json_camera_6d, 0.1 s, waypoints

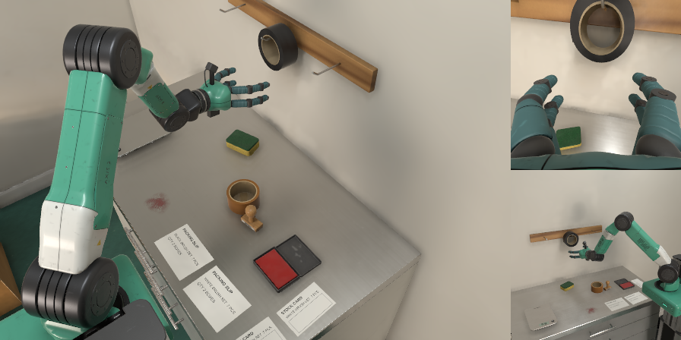R -22 -230 1169, 72 -37 59, 69 42 -58, 112, tips 18 -65 148, 18 63 149, -18 62 148, -18 -63 148. Camera 1002, -5 -68 -73
{"arm": {"position": [-0.022, -0.230, 1.169], "rotation": [0.033, -0.826, -0.563, 0.694, 0.425, -0.582], "gripper": 0.112, "thumb": [0.018, -0.065, 0.148], "index": [0.018, 0.063, 0.149], "middle": [-0.018, 0.062, 0.148], "ring": [-0.018, -0.063, 0.148]}}

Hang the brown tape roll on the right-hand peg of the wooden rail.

{"arm": {"position": [-0.027, -0.185, 1.180], "rotation": [0.075, -0.902, -0.425, 0.764, 0.326, -0.557], "gripper": 0.106, "thumb": [0.018, -0.066, 0.147], "index": [0.018, 0.067, 0.146], "middle": [-0.018, 0.066, 0.146], "ring": [-0.018, -0.066, 0.146]}}
